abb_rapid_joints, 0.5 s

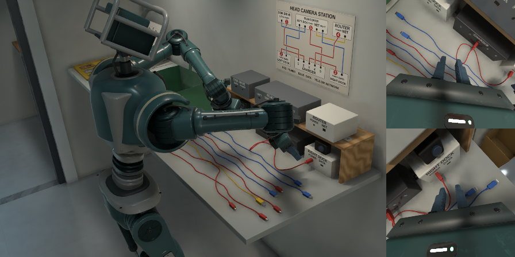R joints 96 40 -119 105 -130 69 -74, 539 -234 92, 51 -25 -82, -44 -90 0, 24. L joints 105 10 -112 109 -112 87 -53, 457 39 164, 52 25 -82, 44 -90 0, 24. Torso joints 482. Base. Camera -390 -1240 933, 40 79 -46, 86 -49 -9
T_ROB_R: MoveAbsJ [96.2,40.4,-119.4,105.4,-129.8,69.3,-74.1], vmax, fine, tool0;
T_ROB_R: g_MoveTo 23.7;
T_ROB_L: MoveAbsJ [104.9,10.2,-112.4,108.9,-111.5,86.7,-52.7], vmax, fine, tool0;
T_ROB_L: g_MoveTo 23.6;
Set_torso [482.1];
Set_base [0.0,0.0,0.0];

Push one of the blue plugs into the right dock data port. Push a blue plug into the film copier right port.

T_ROB_R: MoveAbsJ [96.5,38.7,-116.3,109.3,-122.6,86.4,-54.0], vmax, fine, tool0;
T_ROB_L: MoveAbsJ [107.0,26.4,-115.4,113.2,-107.7,92.4,-44.8], vmax, fine, tool0;
Set_base [0.2,0.0,0.0];
